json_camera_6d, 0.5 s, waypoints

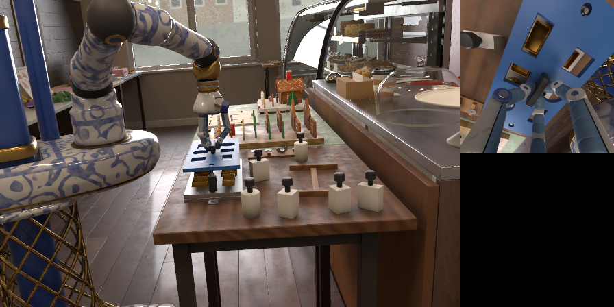R -48 -26 1191, 7 96 27, -100 6 4, 14, tips 0 -11 148, 14 10 148, -13 11 148. Base. Camera 411, -7 -96 -27
{"arm": {"position": [-0.048, -0.026, 1.191], "rotation": [-0.023, 0.269, -0.963, -0.997, 0.060, 0.041], "gripper": 0.014, "thumb": [0.000, -0.011, 0.148], "index": [0.014, 0.010, 0.148], "middle": [-0.013, 0.011, 0.148]}, "base": [0.000, 0.000, 0.000]}

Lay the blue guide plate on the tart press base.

{"arm": {"position": [-0.047, -0.012, 1.195], "rotation": [-0.024, 0.269, -0.963, -0.997, 0.061, 0.042], "gripper": 0.000, "thumb": [0.000, 0.011, 0.134], "index": [0.007, -0.005, 0.141], "middle": [-0.006, -0.005, 0.142]}, "base": [0.000, 0.000, 0.000]}
